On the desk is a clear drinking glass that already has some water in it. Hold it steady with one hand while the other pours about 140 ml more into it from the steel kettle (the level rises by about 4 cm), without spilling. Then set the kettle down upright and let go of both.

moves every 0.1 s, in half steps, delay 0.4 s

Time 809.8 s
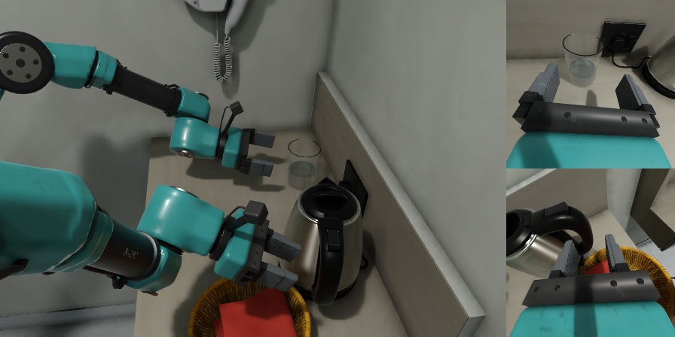C537 R513628354592538488486504401046 L511644449599516496495505400094

hold
hold
R509504500 L509504500
R521510502499498497500 L521514502
R535516503 L537524504
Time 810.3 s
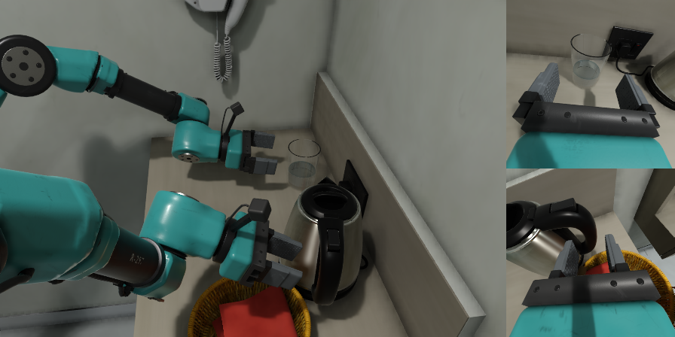C537 R514628355592538493492500400046 L511644450599514501502500400094

R545518501 L549526506
R548520499501498498500 L555526503
R547518498 L555524503
R542518498500500500500 L551518502501500498500
R535514498 L545512501
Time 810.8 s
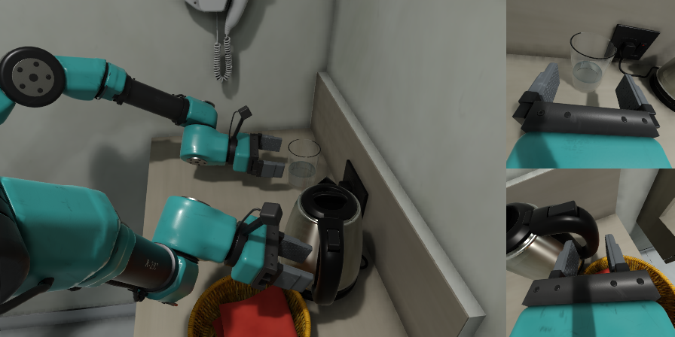C537 R519630356593536494493500400046 L516647451599514501501500400094

R526510498 L533506502
R520508497 L524504502
R510504499 L513504500
L505502498
hold
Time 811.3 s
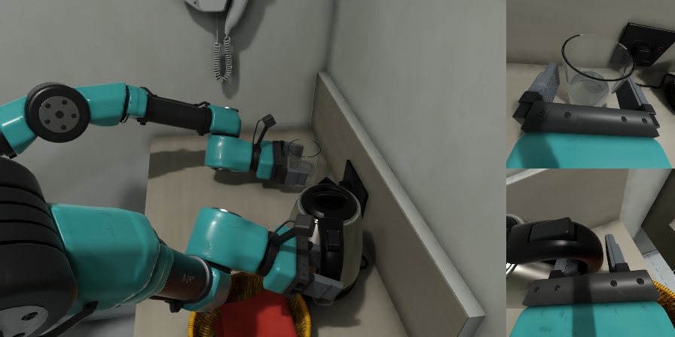C537 R531635355593536494493500400046 L531653452599513501501500400094

R500500500500500500460 L500500500500500500460
R500500500500500500460 L500500500500500500460
R500500500500500500460 L500500500500500500460
R500498500500500500463 L500500500500500500460
L500500500500500500460
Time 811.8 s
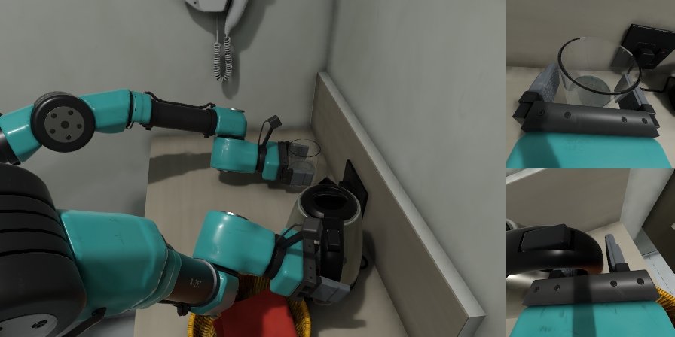C537 R533636355593536494494500400046 L533653452599513501501500400093

L500500500500500500490
R500498500 L500500500500500500490
L500500500500500500490
hold
hold
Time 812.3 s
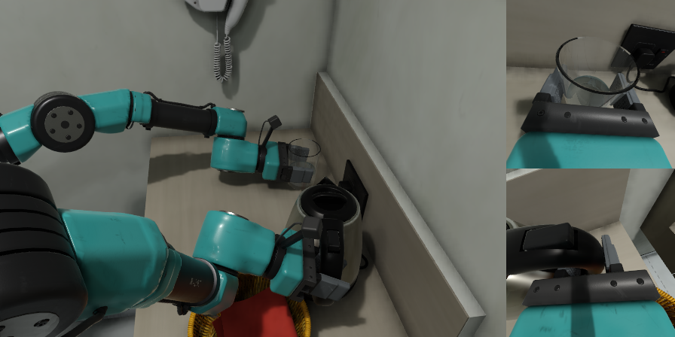C537 R533636355593536493493498400036 L533653452599513501501500400074

hold
hold
hold
hold
hold
